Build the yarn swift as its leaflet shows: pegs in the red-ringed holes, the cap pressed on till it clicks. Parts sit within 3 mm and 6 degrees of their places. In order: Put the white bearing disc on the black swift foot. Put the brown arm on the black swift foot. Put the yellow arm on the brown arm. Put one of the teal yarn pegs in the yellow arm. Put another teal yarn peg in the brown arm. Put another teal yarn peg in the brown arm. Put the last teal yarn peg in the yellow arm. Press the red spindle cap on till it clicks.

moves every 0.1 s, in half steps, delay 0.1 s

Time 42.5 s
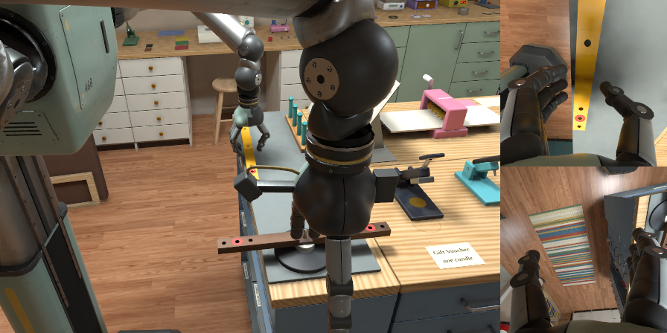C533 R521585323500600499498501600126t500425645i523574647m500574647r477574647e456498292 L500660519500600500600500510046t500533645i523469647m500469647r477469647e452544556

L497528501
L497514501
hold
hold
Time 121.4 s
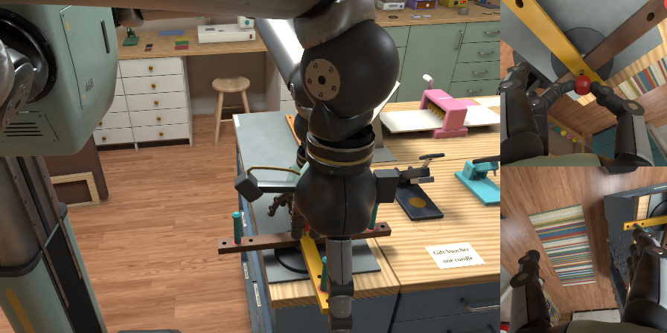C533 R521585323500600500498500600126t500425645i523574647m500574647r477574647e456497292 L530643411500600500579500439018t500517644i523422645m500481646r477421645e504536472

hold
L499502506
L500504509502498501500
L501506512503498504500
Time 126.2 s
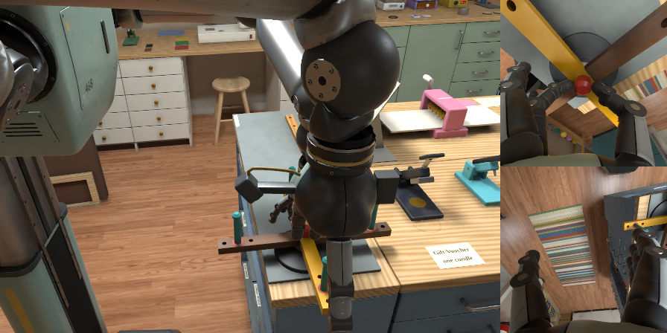C533 R521585323500600500498500600126t500425645i523574647m500574647r477574647e456497292 L531650413498600501580502440028t500522644i523420644m500477646r477420644e504541471

L499496502t500504501i500484490m500498501r500484490
L499482502i500488491r500488491
L499462502i500492494m500501500r500494495
L496440514r500493494
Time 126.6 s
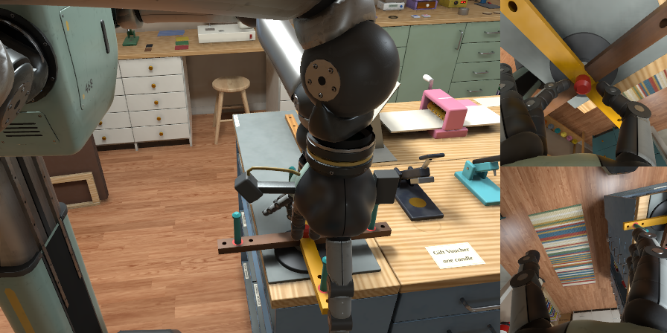C533 R521585323500600500498500600126t500425645i523574647m500574647r477574647e456497292 L531647413498600501580502440037t500528645i523401632m500473647r477403634e504538472

L490422531i500496496r500496496
L484430557i500497497r500496496
L480448584
L476462597
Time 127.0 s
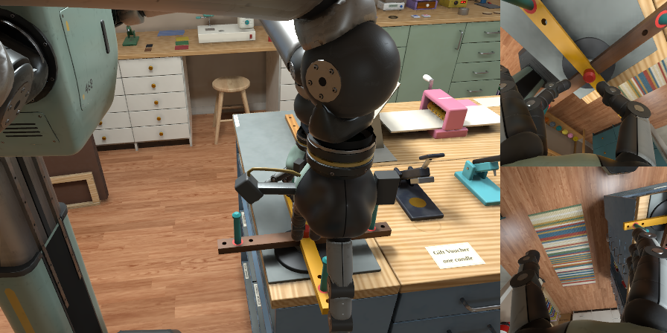C533 R521585323500600500498500600126t500425645i523574647m500574647r477574647e456497292 L529633421499600501580502440036t500528645i523400632m500474647r477399630e502529486

L476470602
L476474602
L474474601e466478595
L476474602500500500500e460474589
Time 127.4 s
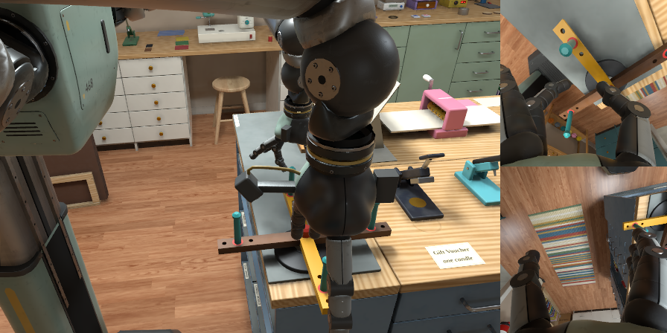C533 R521585323500600500498500600126t500425645i523574647m500574647r477574647e456497292 L524626444499600501580501440036t500528645i523400632m500474647r477397629e496524508

L476474602
L475474603499500502500
L476474602497500501500
L476474597
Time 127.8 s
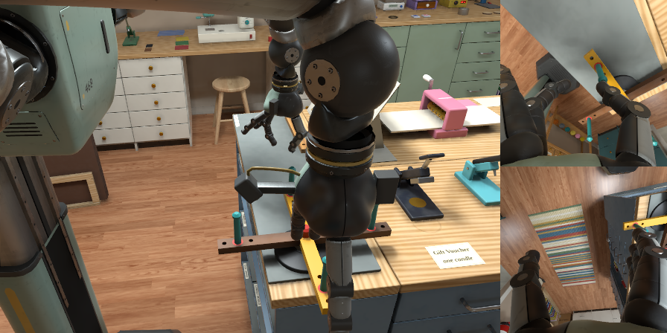C533 R521585323500600500498500600126t500425645i523574647m500574647r477574647e456497292 L520621466500600500580501439036t500528645i523400632m500474647r477397629e484520528

L477476591
L482482571
L488486548
L492492525
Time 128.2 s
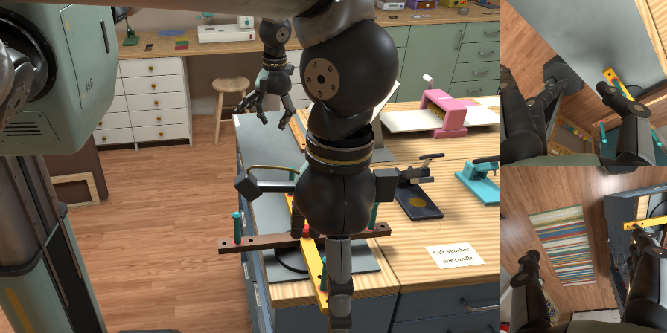C533 R521585323500600500498500600126t500425645i523574647m500574647r477574647e456497292 L516616484500600500580500440036t500528645i523400632m500474647r477397629e472520540

hold
hold
hold
hold
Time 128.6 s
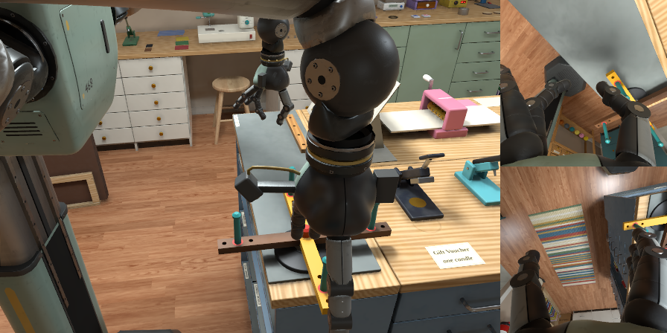C533 R521585323500600500498500600126t500425645i523574647m500574647r477574647e456497293 L516616486500600500580501440036t500528645i523400632m500474647r477397629e472520541

hold
hold
hold
hold
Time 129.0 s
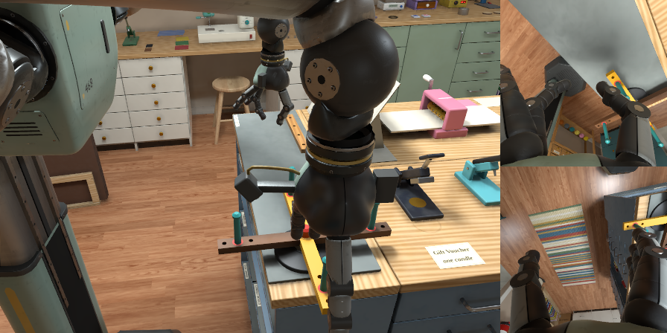C533 R521585323500600499498501600126t500425645i523574647m500574647r477574647e456497293 L515616486500600501580501440036t500528645i523400632m500474647r477397629e472520541

hold
hold
hold
